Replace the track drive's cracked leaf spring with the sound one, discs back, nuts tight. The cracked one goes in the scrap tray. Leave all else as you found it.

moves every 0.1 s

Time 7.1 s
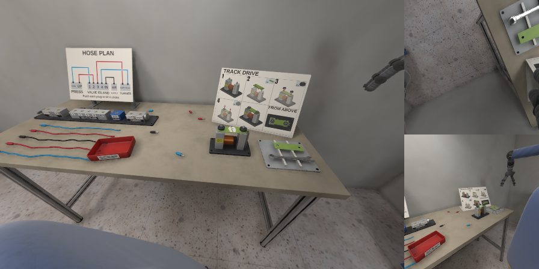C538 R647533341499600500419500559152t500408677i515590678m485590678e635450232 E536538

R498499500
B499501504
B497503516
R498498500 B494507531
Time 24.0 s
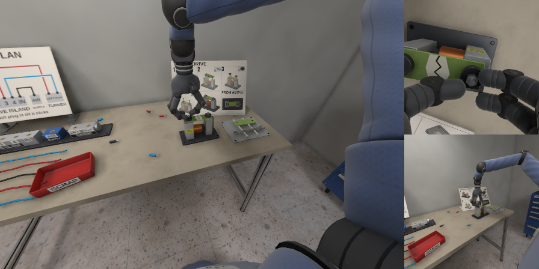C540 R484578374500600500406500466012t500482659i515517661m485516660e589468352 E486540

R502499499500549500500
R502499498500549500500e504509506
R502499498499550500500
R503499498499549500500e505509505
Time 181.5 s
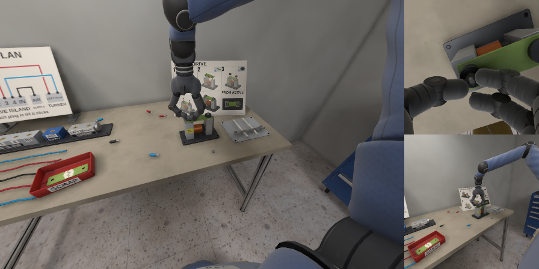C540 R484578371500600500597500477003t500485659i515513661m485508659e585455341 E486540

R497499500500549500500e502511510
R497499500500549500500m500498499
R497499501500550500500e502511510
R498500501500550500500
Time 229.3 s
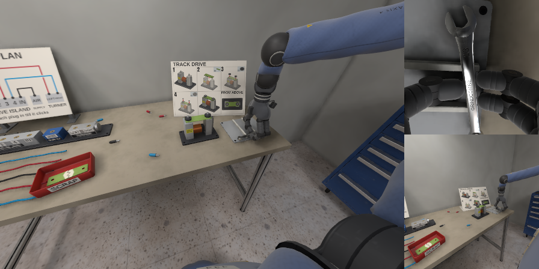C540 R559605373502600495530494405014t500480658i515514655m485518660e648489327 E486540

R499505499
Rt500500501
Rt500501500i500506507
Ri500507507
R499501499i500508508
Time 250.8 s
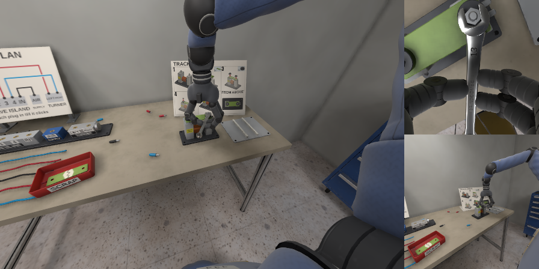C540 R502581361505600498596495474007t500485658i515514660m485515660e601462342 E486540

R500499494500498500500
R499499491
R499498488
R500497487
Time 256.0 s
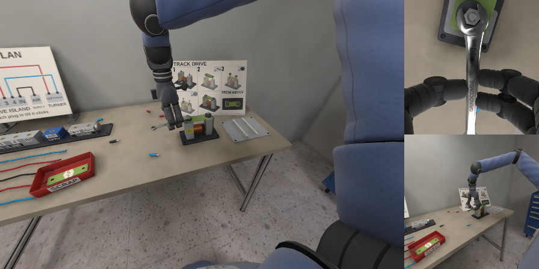C540 R468581363503600495548494412007t500485658i515514660m485515660e572465354 E486540

R496499505500509500500e499505504
R496499505500509500500e500504504
R496499505500509500500
R496499505500509500500
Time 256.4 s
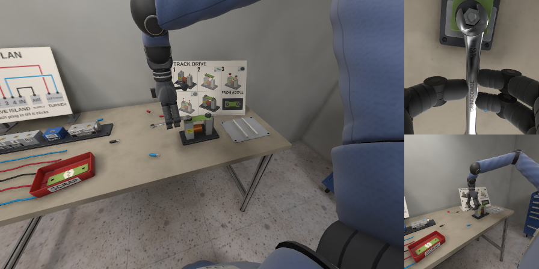C540 R467581365502600494536494407007t500485658i515514660m485515660e571466355 E486540

R496498505500509500500
R496498506500509500500
R497499506500509500500
R497499506500509500500
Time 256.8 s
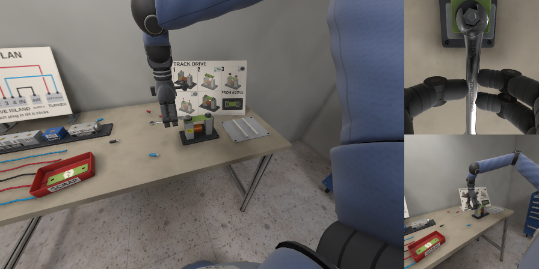C540 R466581367501600494524494403007t500485658i515514660m485515660e571468356 E486540

R497499506500509500500
R497499505500509500500
R498499505500509500500
R498498506500509500500
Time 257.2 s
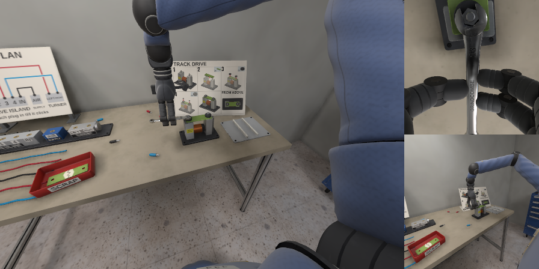C540 R466581369500600494511494401007t500485658i515514660m485516660e571469358 E486540

R498498507500509500500
R498499507501509500500e500502501
R498499506500509500500e500501501
R499498506500509500500e501503502
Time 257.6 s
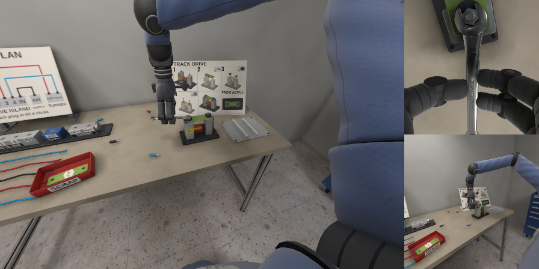C540 R466581372500600494497494400007t500485658i515514660m485516660e571470358 E486540

R499498507500509500500
R499499499500500500500
R499499496500497500500
hold
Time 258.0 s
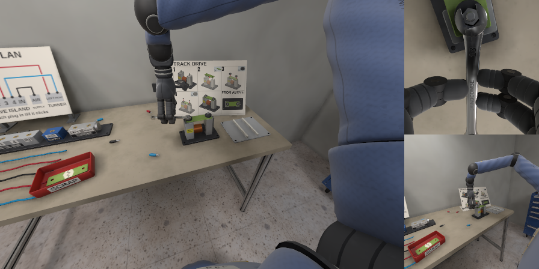C540 R466581372500600494495494400007t500485658i515514660m485515660e571470358 E486540

hold
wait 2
R499499497
R499499496500498500500
R497498496
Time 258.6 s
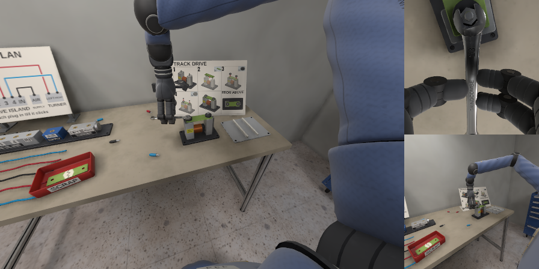C540 R466581371500600494497494400007t500485658i515514659m485515660e571470358 E486540

R495498497
R492499497
R490499496
R489498495
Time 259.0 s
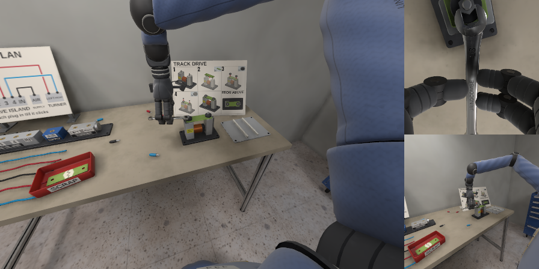C540 R463581371500600494498494400007t500485658i515514660m485515660e569470358 E486540

R489495495
R494487497
R502479499e503489492
R519480501501498500500e519489489
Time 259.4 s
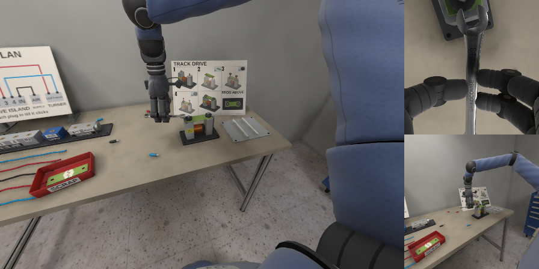C540 R461577370500600494497494400007t500485658i515514660m485515659e568468356 E486540

R536485502501497500500e533485482
R550492503500497500500e542485478
R555495504500496500500e547491480
R557498504500495499500e549500485
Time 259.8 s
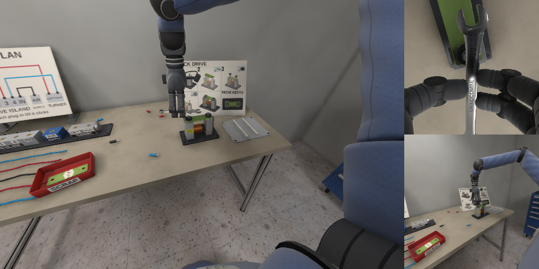C540 R480573371499600495502495400007t500485658i515514660m485515659e584462348 E486540

R558499505500495499500e549505486
R558498504500495499500e549506484
R558498504500495499500e548507483
R558498504500494499500e547508481
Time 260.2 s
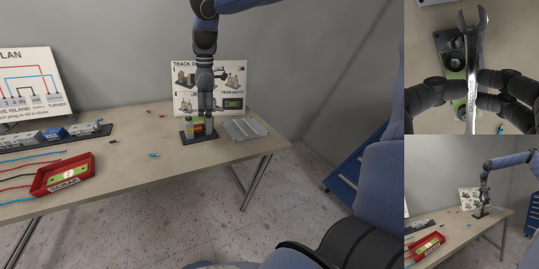C540 R504573374500600495510495401007t500485658i515514660m485515659e606464341 E486540

R558498504500494499500e546509480
R559498504500494499500e545511479
R559498504500494498500e543512479
R559498504500494498500e541514478
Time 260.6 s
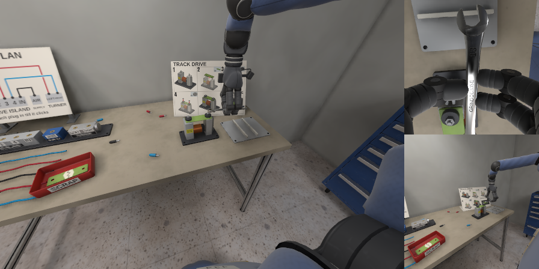C540 R529573376500600494519494402007t500485658i515514660m485515659e626469332 E486540

R558500504501494498500e540516478
R554510504501495498500e537520483
R548523504500496498500e533524489
R532538503500496498500e523527500
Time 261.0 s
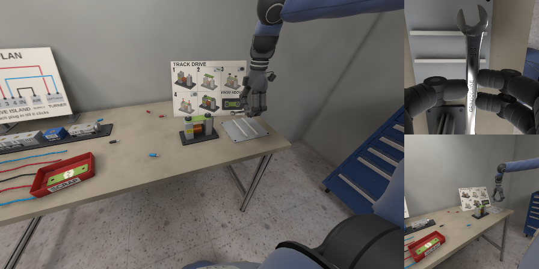C540 R551578378500600495526495404007t500485658i515514660m485515659e642478324 E486540

R516548501500497498500e513527510
R505548500e506523514
R500541499e504519512
R499529498501500500500e504516509
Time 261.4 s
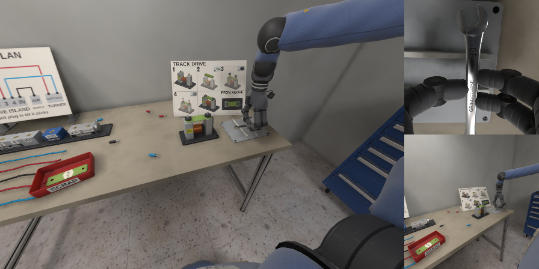C540 R556598378502600494529494404007t500485658i515514660m485515659e645487329 E486540

R500520499t500513492i500488494m500487494e506518508
R500509499t500505497i500495498m500495498e506515505
R499503499t500499500i500501500m500501500
Rt500498500i500502500m500502500
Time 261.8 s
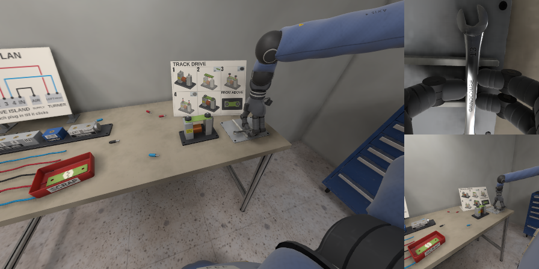C540 R556604378502600494529494404009t500483659i515515660m485515660e646491331 E486540

R499498499t500498500i500503500m500503500
Rt500497499i500503499m500504499
Rt500493500i500506499m500507500
Rt500495500i500505500m500505500
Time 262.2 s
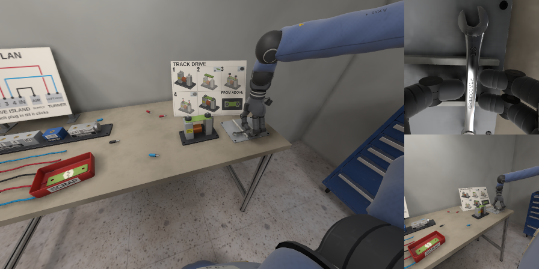C540 R556604378502600495529494404018t500479658i515519660m485520659e646491331 E486540

hold
hold
hold
hold
R499485499
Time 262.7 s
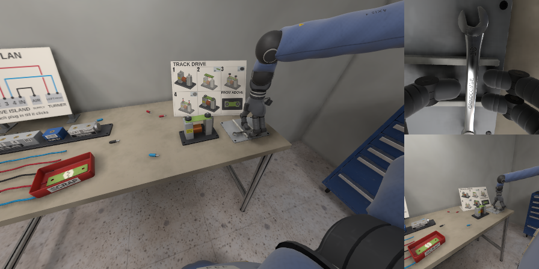C540 R556603378502600495529494404024t500476658i515522660m485523660e646491331 E486540

R499469498t500496500i500504500m500503500
R499455498501500500500t500488500i500512500m500512500e502485486
R500448497502500500500t500486507i500517509m500516509e501481482
R500443495502500500500t500487509i500513508m500512508e502480480
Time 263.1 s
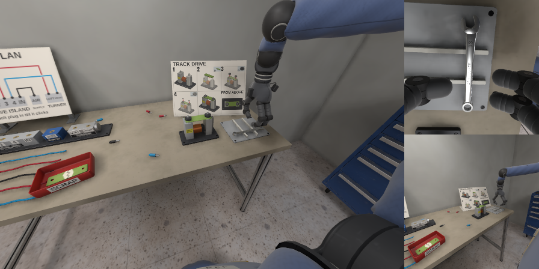C540 R556584378501600497529497404050t500464663i515536666m485536665e647485325 E486540

R501443492502500500500t500492507i500508506m500507506e502480479
R501445490502499500500m500503502e500474474
R501448489t500498501i500501501e496469471
R501456491501500500500e495471473
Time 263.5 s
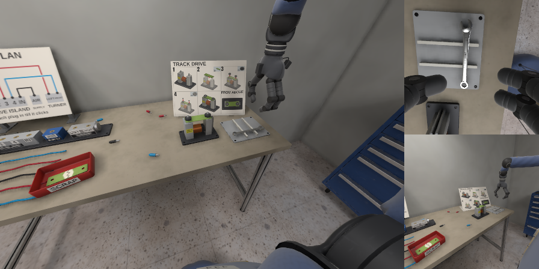C540 R557562374500600500530500404060t500458668i515541669m485540669e647474314 E486540

R501467493t500500499e496479480
R501482496t500501499e498489490
Rt500501500
R499499499
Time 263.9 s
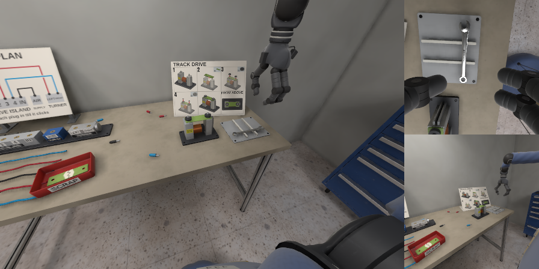C540 R558556374500600500529500404060t500458667i515541669m485540669e645468309 E486540

hold
hold
hold
hold
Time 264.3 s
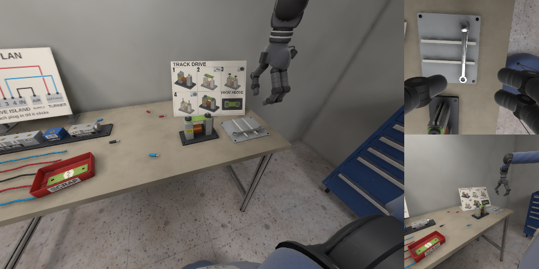C540 R557556373500600500529500404060t500458668i515541669m485540669e645468309 E486540

hold
hold
hold
hold
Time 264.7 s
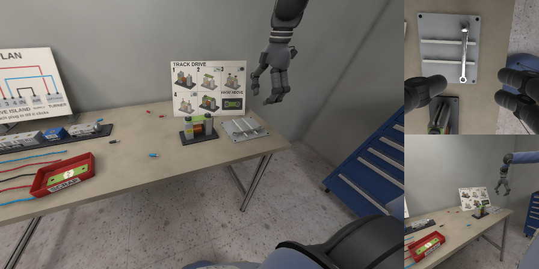C540 R557556373500600500529500404060t500458668i515541669m485540669e645468309 E486540

done
